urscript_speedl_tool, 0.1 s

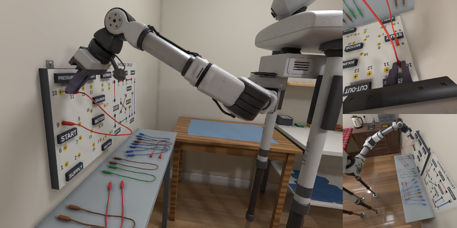R -275 74 538, -64 76 9, -14 -1 -99, 11. Base. Camera 1247, 1 24 97, 100 -6 0

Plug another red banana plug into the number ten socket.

speedl(in_tool([-0.013, 0.002, 0.019, 0.00, 0.00, 0.00]), a=5)
rq_move(254)
set_base([0.000, 0.000, 0.00])
